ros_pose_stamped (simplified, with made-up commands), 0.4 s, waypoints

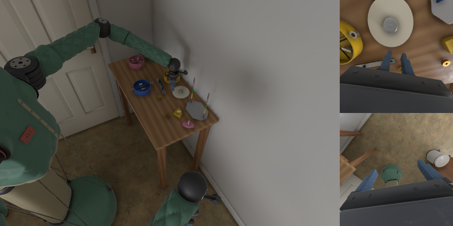R 760 -307 326, 0 0 -100, 0 -100 0, 110. L 783 576 78, 0 0 -100, -16 -99 0, 26. Base. Camera 672 -508 1129, 5 63 -78, 100 -6 2
right_pose: {position: {x: 0.7605, y: -0.3072, z: 0.3264}, orientation: {x: 1.000, y: 0.000, z: -0.001, w: 0.001}}
right_gripper: {position: 0.1100}
left_pose: {position: {x: 0.7825, y: 0.5764, z: 0.0776}, orientation: {x: -0.997, y: 0.079, z: -0.001, w: 0.001}}
left_gripper: {position: 0.0260}
base: {forward: 0.0000, left: 0.0000, turn_left: 0.000}

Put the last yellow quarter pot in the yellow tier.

right_pose: {position: {x: 0.7606, y: -0.3077, z: 0.3256}, orientation: {x: 1.000, y: 0.000, z: -0.001, w: 0.000}}
left_pose: {position: {x: 0.8051, y: 0.4262, z: 0.0761}, orientation: {x: -1.000, y: -0.004, z: -0.001, w: 0.000}}
